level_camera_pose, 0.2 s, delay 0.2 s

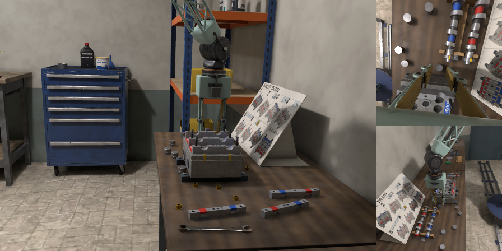R 98 350 1268, 0 100 0, 99 0 12, 48. Base. Camera 427, 1 23 97, 100 -3 0
R524588567500600500599500512048 B500500500

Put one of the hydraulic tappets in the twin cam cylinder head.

R524589567
